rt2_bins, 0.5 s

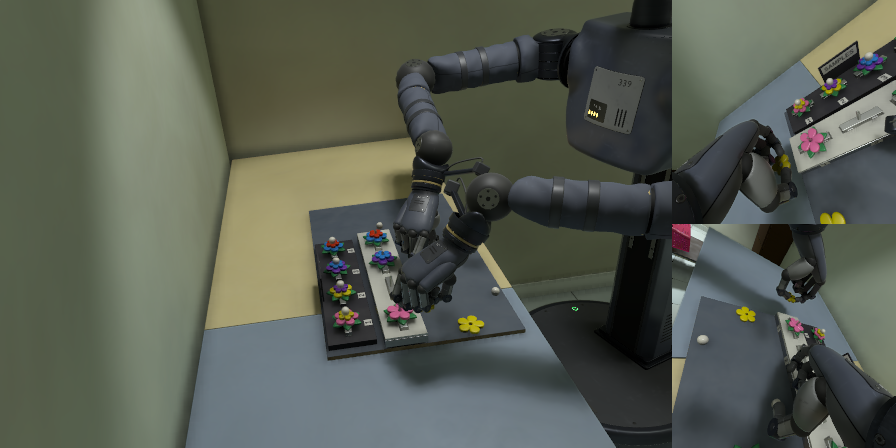R 572 6 45, -1 3 -100, 80 60 1, 30, tips 16 16 107, 16 78 107, 6 43 74, -10 40 66, -21 39 60. L 677 170 76, 0 0 -100, -98 19 0, 9, tips 18 -29 106, 18 -63 108, 7 -43 71, -10 -41 63, -21 -40 57. Camera 1059 810 667, -31 -82 -49, -91 40 -9

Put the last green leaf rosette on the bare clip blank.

0 78 86 119 132 130 187 175 128 128 128 128 128 128 128 128 128 128 128 128 128 128 128 141 89 120 128 128 147 236 128 128 128 128 128 128 128 128 127 128 128 128 128 128 128
